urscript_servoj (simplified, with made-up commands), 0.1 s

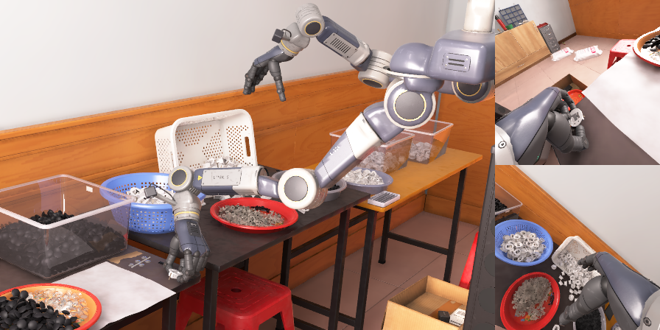R joints 4 89 -62 74 46 -99 57, 577 25 364, 0 0 -100, 100 0 0, 96, tips 15 -12 123, 21 106 124, 4 106 125, -13 107 122, -28 104 102. L joints 24 47 -21 33 -19 -102 154, 482 475 -1, 11 31 -94, 94 -35 -1, 17, tips 17 -23 107, 17 -67 108, 6 -44 74, -10 -40 66, -22 -39 60. Torso joints 510. Camera -501 1616 717, 55 -79 -28, -81 -59 7
right: servoj([0.0622, 1.5572, -1.0872, 1.2885, 0.8104, -1.7221, 0.9974])
right: rq_move(0)
right: set_thumb([0.015, -0.012, 0.123])
right: set_index([0.021, 0.106, 0.124])
right: set_middle([0.004, 0.106, 0.125])
right: set_ring([-0.013, 0.107, 0.122])
right: set_little([-0.028, 0.104, 0.102])
left: servoj([0.4149, 0.8178, -0.3695, 0.5773, -0.3242, -1.7803, 2.6884])
left: rq_move(209)
left: set_thumb([0.017, -0.023, 0.107])
left: set_index([0.017, -0.067, 0.108])
left: set_middle([0.006, -0.044, 0.074])
left: set_ring([-0.010, -0.040, 0.066])
left: set_little([-0.022, -0.039, 0.060])
set_torso([0.510])

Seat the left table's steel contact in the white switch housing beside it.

left: rq_move(221)
left: set_thumb([0.017, -0.026, 0.107])
left: set_index([0.017, -0.062, 0.108])
left: set_middle([0.006, -0.044, 0.073])
